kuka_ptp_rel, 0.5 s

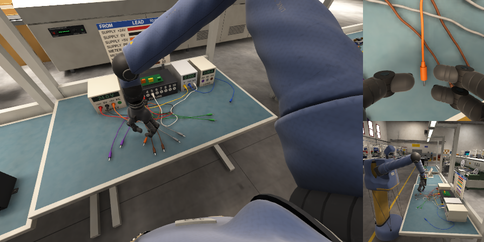R joints 114 12 -122 116 -55 13 -49, 606 48 57, -6 2 -100, -51 -86 1, 22, tips 0 -23 158, 15 22 160, -15 21 160. Torso joints 675. Base. Head -15 48. Camera 132 -24 639, 64 -17 -75, -26 -97 0

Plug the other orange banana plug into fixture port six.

PTP_REL {A1 -1.71, A2 -0.12, A3 -1.17, A4 0.07, A5 1.08, A6 -2.22, A7 -4.86}
GRIP(22.6)
